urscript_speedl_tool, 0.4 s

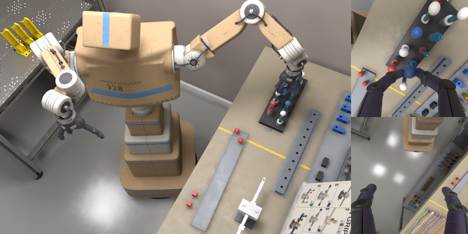R -437 1108 561, 0 100 0, 100 0 0, 126, tips 0 -74 146, 0 74 147. L 379 1335 865, -1 100 0, 99 1 13, 17, tips 0 18 146, 0 -16 145. Base. Camera 2365, -7 87 49, 100 8 0

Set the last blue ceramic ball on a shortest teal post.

speedl(in_tool([0.000, 0.000, 0.000, 0.00, 0.00, 0.00]), a=5) # right
rq_move(0) # right
set_thumb([0.000, 0.000, 0.000]) # right
set_index([0.000, 0.000, 0.000]) # right
speedl(in_tool([0.126, 0.175, 0.001, 0.00, 0.00, 0.00]), a=5) # left
rq_move(250) # left
set_thumb([0.000, 0.000, 0.000]) # left
set_index([0.000, 0.000, 0.000]) # left
set_base([0.000, 0.000, 0.000])
